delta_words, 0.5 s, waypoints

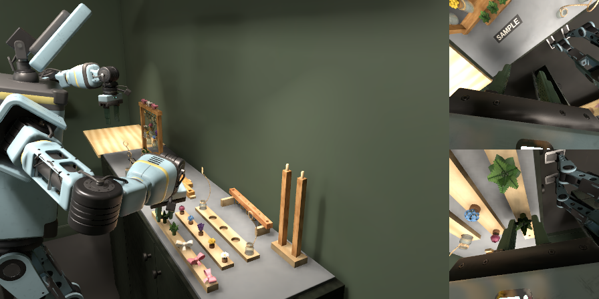R -191 549 979, -17 94 31, -88 0 -48, 29. L -514 367 1542, 0 100 -2, -35 -2 -94, 51. Base. Camera 602, 0 31 95, 100 -1 0

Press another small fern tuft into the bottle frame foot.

R left 2 up 40 away 18 close 29 L tipaway 0
